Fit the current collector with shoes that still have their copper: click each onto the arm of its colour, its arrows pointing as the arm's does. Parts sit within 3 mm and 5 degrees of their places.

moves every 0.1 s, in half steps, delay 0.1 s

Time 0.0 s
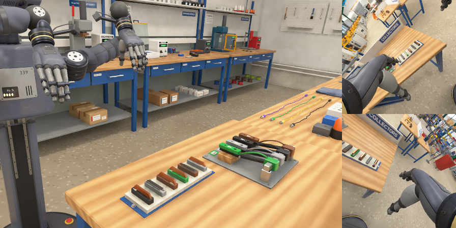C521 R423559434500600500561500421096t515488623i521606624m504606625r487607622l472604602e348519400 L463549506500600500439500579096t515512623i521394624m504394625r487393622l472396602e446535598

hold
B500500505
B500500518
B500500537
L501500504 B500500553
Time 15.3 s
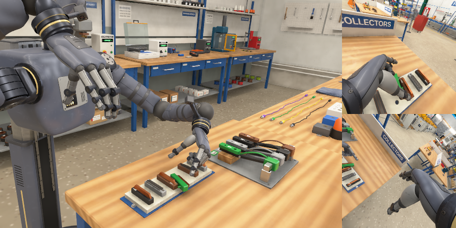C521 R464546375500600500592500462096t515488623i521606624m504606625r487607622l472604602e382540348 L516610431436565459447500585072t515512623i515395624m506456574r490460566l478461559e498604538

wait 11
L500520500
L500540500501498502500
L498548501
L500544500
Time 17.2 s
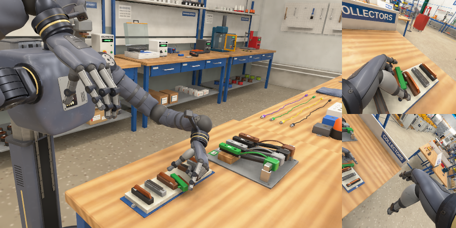C521 R464546375500600500592500462096t515488623i521606624m504606625r487607622l472604602e382540348 L516623431435564459446499584072t515512623i515395624m506456574r490460566l478461559e493610538

hold
L500504500
hold
hold
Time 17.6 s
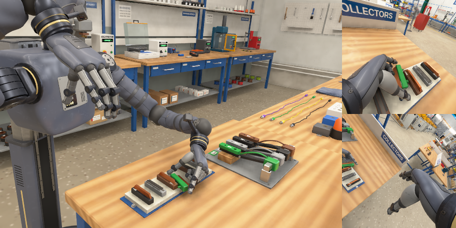C521 R464546375500600500592500462096t515488623i521606624m504606625r487607622l472604602e382540348 L516625431436565459446499584072t515512623i515395624m506456574r490460566l479461559e493610538

Ll500501500
Lt500494502i500502501
Lt500490502i500505502
hold
Lt500495500i500505501
Lt500497500i500503500
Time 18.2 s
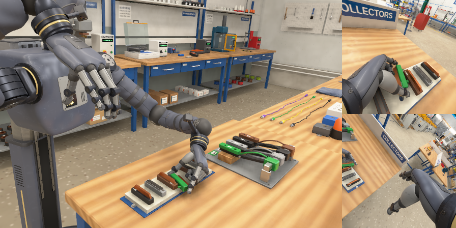C521 R464546375500600500592500462096t515488623i521606624m504606625r487607622l472604602e382540348 L516625431436565459446499584059t515503625i515400626m506456574r490460566l479461559e493610538

Lt500497500
Lt500495501
Lt501488502i500504501m500500497r500499498l500499498
Lt501481502i500511502r500500497l500500497
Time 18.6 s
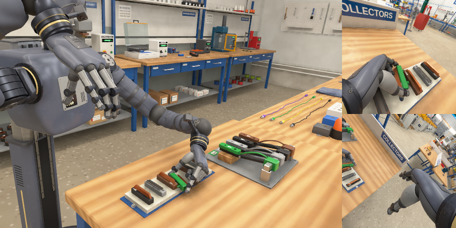C521 R464546375500600500592500462096t515488623i521606624m504606625r487607622l472604602e382540348 L516625431436565460446499584056t515502625i515405627m506456574r490460565l479461559e493610538

L498492501i500512502m500500497r500500497l500500497
L501480502i500512502m500500497r500500497l500500497
L501452502m500500497r500500497
L500426500m500500497r500500497l501499498e522470506
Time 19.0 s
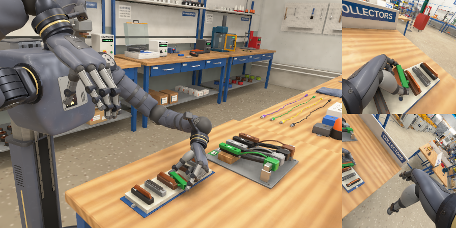C521 R464546375500600500592500462096t515488623i521606624m504606625r487607622l472604602e382540348 L516620431435565459446499584054t515500625i515405627m506456569r490460561l479461555e494608538

L498424507502492493500m500500497r500500497l500499498
L496440518509482486500
L491466532519468478500m500500497r500499498l500500498
L486486541527456472500
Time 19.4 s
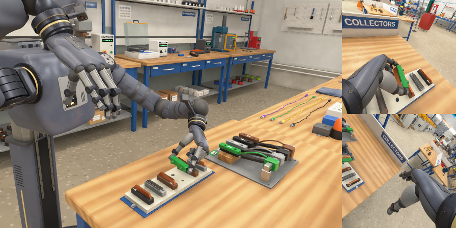C521 R464546375500600500592500462096t515488623i521606624m504606625r487607622l472604602e382540348 L515609435448574457435499576054t515500625i515405627m506456566r490460558l479460553e498602545

L484496545531450471500m500500497r500499498l500499498
L487498543535448473500
L490500540537448476500
L490500540540448480500m500499499r499499499l500499500
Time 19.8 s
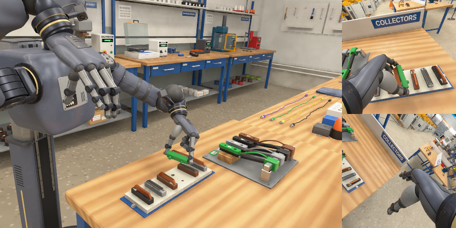C521 R464546375500600500592500462096t515488623i521606624m504606625r487607622l472604602e382540348 L513609444480591464411499546054t515500625i515405627m506456563r491459557l478459551e501597548

L490502540542448483500
L491502537546448488500e525468423
L493502533542454493500e528450431
L493502528538462496500e536412448
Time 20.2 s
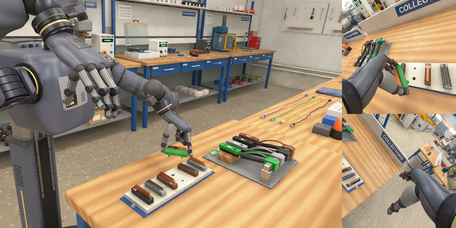C521 R464546375500600500592500462096t515488623i521606624m504606625r487607622l472604602e382540348 L512609453499599489401500510054t515500625i515405627m506455563r490458556l478458551e506590535

L495502526536464501500e541364458
L497502532538458504500e531334449
Re500500500 L499504538543450507500e514336439
L499502541546448510500e496368435
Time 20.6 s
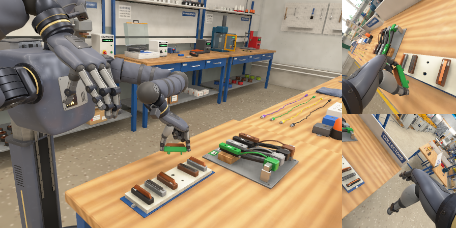C521 R464546375500600500592500462096t515488623i521606624m504606625r487607622l472604602e382540348 L511610461496599516402499479054t515500625i515406627m506455563r490458556l478458551e512559525

L499502541545448513500e484398437
L500504540543448520500e481428442
L502506542540448522500e480446450
L502512539534452525500e483468458
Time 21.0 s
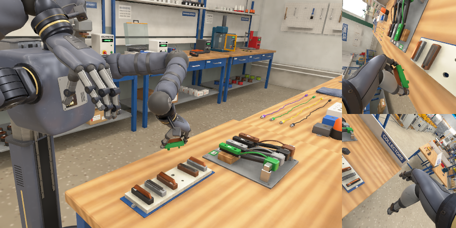C521 R464546375500600500592500462096t515488623i521606624m504606625r487607622l472604602e382540348 L510611472472587540418500443054t515500625i515406627m506455563r490458556l478458551e509541513

L501522534528458524500e488490464
L500546523518474517500e495518471
L500568510508490507500e501538482
L500562503
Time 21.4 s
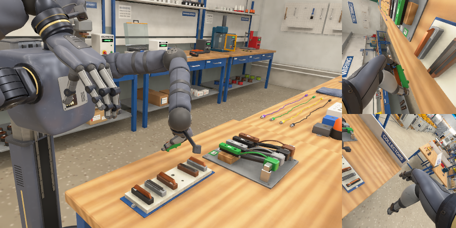C521 R464546375500600500592500462096t515488623i521606624m504606625r487607622l472604602e382540348 L510620477453577544432500427054t515500625i515406627m506455563r490458556l478458551e507544507

L500538500500500500500t500484501r500499500
L498516501
hold
L500500500
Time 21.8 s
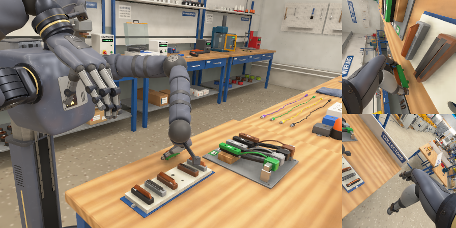C521 R464546375500600500592500462096t515488623i521606624m504606625r487607622l472604602e382540348 L510625477453577544432500427054t515500625i515406627m506455563r490457556l478458551e507547506

hold
hold
L500504500
L500510500
L500512500
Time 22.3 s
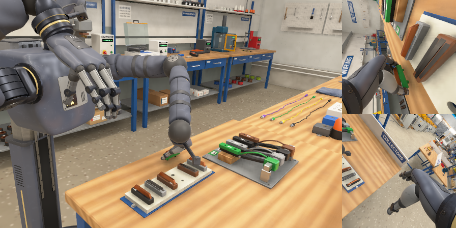C521 R464546375500600500592500462096t515488623i521606624m504606625r487607622l472604602e382540348 L510626477453577544432500427054t515500625i515406627m506455563r490457556l478458551e508548506

L500510500
hold
L498504501
hold
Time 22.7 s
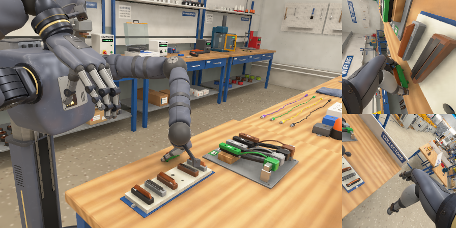C521 R464546375500600500592500462096t515488623i521606624m504606625r487607622l472604602e382540348 L510627477454577544432501427054t514500625i514405627m506455563r490457556l478458551e507549505

hold
L498502501
L498500501
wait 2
Lt501488501i501509502
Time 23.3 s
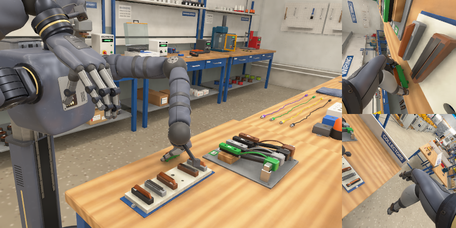C521 R464546375500600500592500462096t515488623i521606624m504606625r487607622l472604602e382540348 L510627477453577544432500427055t514500625i515405627m506455563r490457556l478458551e507549505

Lt500496501i500503501
Lt500501500i500499500
Lt500502500i500498499
Lt500502500i500497499
Lt500503500
Lt500507498i500493498m500501505r500501502l501502502
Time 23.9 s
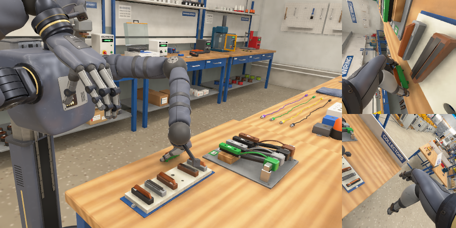C521 R464546375500600500592500462096t515488623i521606624m504606625r487607622l472604602e382540348 L510627477453577544432500427060t514505625i515404627m506455563r490457556l478458551e507549505

Lt501508498i500490497m500501506r500502506l500501503
Li501489497m500500506r500501504l501502505
Lt501503499i501494498m500500506l500501503
Lm500500505r500500502
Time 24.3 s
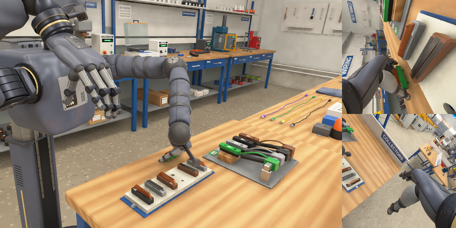C521 R464546375500600500592500462096t515488623i521606624m504606625r487607622l472604602e382540348 L510627477453577544432500427072t515513623i515395624m506456569r490459561l479460555e507549505

Lm500500504l500500502
Lr500500502
Lr500500502
Lr500500502l500500502
Lr500500502
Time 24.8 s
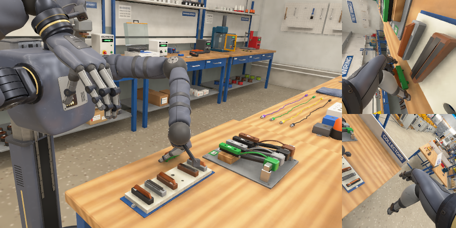C521 R464546375500600500592500462096t515488623i521606624m504606625r487607622l472604602e382540348 L510627477453577544432500427072t515513623i516394624m506456574r490459565l478460559e508549505

hold
Lr500501501l501500501
Lr500501501
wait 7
L500498500
L500494500
L500486500
L498468501499498498500
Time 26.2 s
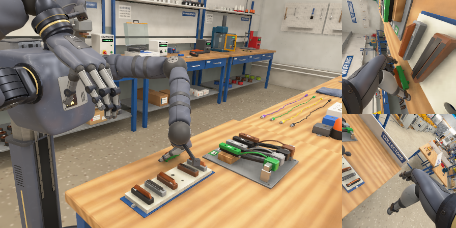C521 R464546375500600500592500462096t515488623i521606624m504606625r487607622l472604602e382540348 L510626477453577544432500427072t515513623i516394624m506456574r490460566l479461560e508548506

L500452503495498496500
L498444504486500485500
L496444505475500474500e498432544
L495446504467500467500e488412547
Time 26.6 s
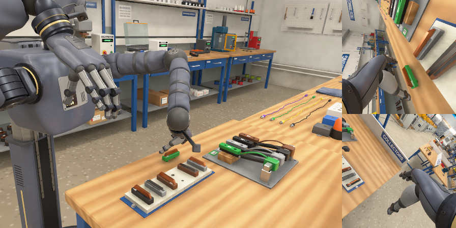C521 R464546375500600500592500462096t515488623i521606624m504606625r487607622l472604602e382540348 L510615477462585535432500427072t515513623i516394624m506456574r490460566l479461560e508538513

L494452505466500465500e484418545
L495468504476500475500e488448534
L498484501487500487500
L501496502
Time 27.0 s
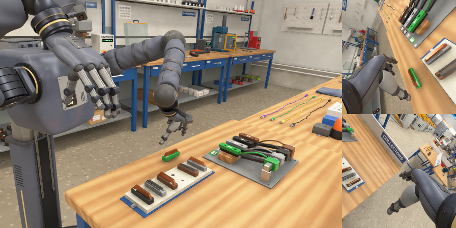C521 R463546375500600500592500462096t515488623i521606624m504606625r487607622l472604602e382540348 L509608477479596519432500427072t515513623i516394624m506456574r490460566l479461560e505525520

hold
L500500500
hold
hold
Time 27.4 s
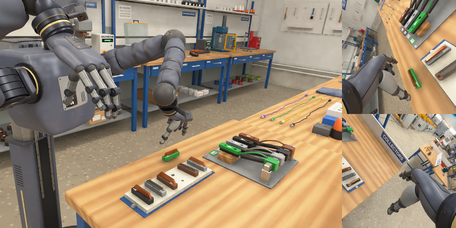C521 R464546375500600500592500462096t515488623i521606624m504606625r487607622l472604602e382540348 L510608477480596519432500427072t515513623i516394624m506456574r490460566l479461560e505525520

Lm500500501
Li502500500m499500510
Li505500500m498491530
Li507500501m499464546
Lm500440538
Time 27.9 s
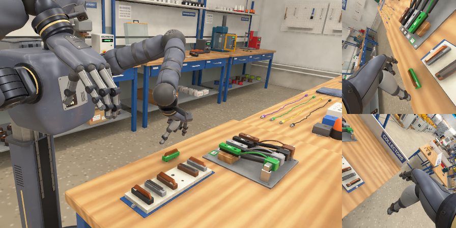C521 R464546375500600500592500462096t515488623i521606624m504606625r487607622l472604602e382540348 L510608477480596519432500427074t515513623i519394624m505453596r490460566l479461560e505525520

Li503500500m502456519
Lm502471502
Li501500500m501489499
hold
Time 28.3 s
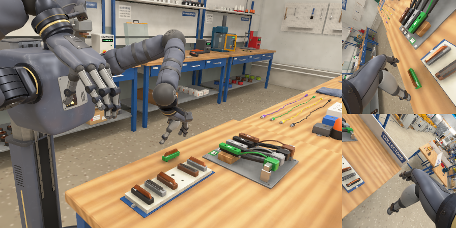C521 R464546375500600500592500462096t515488623i521606624m504606625r487607622l472604602e382540348 L510608477480596519432500427096t515513623i523394624m506398625r490460566l479461560e505525520

hold
L500494500t500487502i500511501m500508500
L500486500t500482502i500516501m500513500
L500472500499502498500t500484501i500514500m500513500
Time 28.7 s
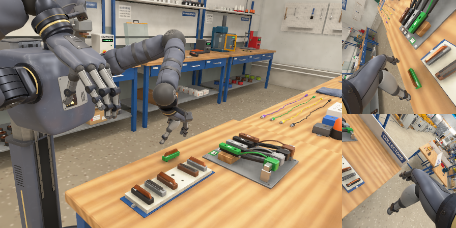C521 R464546375500600500592500462096t515488623i521606624m504606625r487607622l472604602e382540348 L510607477480596519432500427091t515506624i524401625m506399625r490460566l479461560e505525520

L500464500499506498500t500488500i500512500m500512500
L498474501498518497500t500488500i500513500m500512500
L497492502498532497500t500486500i500513500m500512500
L497506502495542496500t500488500i500512500m500512500
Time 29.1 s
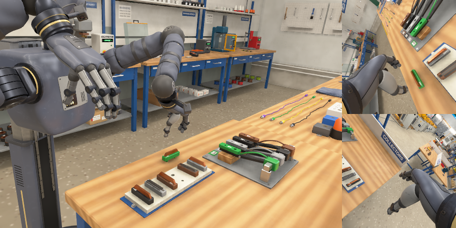C521 R464546375500600500592500462096t515488623i521606624m504606625r487607622l472604602e382540348 L510602477483597519425500434056t515488625i524419625m506415625r490460566l479461560e504521523

L498510501492544496500t500492500i500505500m500511500
L497512500492546496500t500498500i500504500m500505500
L498512501492546496500t500502500i500501500e497494530
L497512502493546498500t500496499i500504500m500501500r500500499l500500499
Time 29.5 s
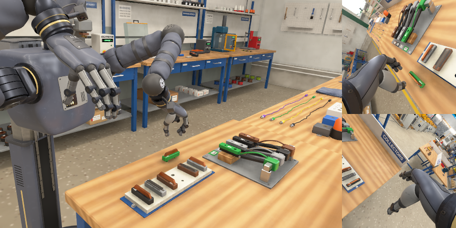C521 R464546375500600500592500462096t515488623i521606624m504606625r487607622l472604602e382540348 L509604477492598519407500462037t515479625i524428625m506426625r490460566l479461560e504520530

L497512502492544499500t500498500i500501500m500502500r500499500l500501500
L498512501492544499500t500494499i500502499m500503499r500500499l500500499
L500512503492546499500t500501500i500499500m500501500r500500501l500500501
L498512504492546499500
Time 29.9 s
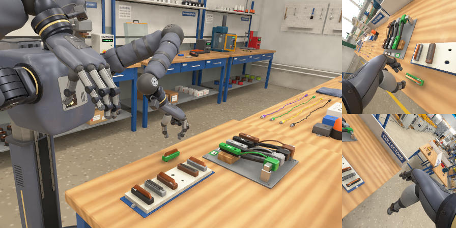C521 R464546375500600500592500462096t515488623i521606624m504606625r487607622l472604602e382540348 L509607477499599514400500495031t515476624i524430625m506429625r490460565l479461559e504522539

L498512504491544502500e496510558
L500512503491544502500e495512559
L500512503491546502500e494522565
L498514501492546503500e499544574
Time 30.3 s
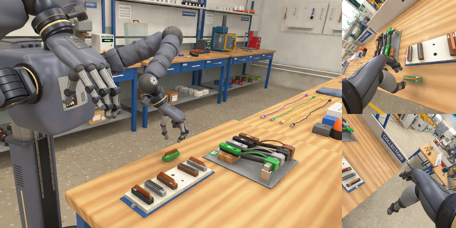C521 R464546375500600500592500462096t515488623i521606624m504606625r487607622l472604602e382540348 L509609477503600508404500529034t515478624i524429625m506428625r490460566l478461560e503525552

L500514503492546503500e494550575
L502512503492544503500e489544571
L500510503494542505500e487544565
L498508501495530504500e491536547
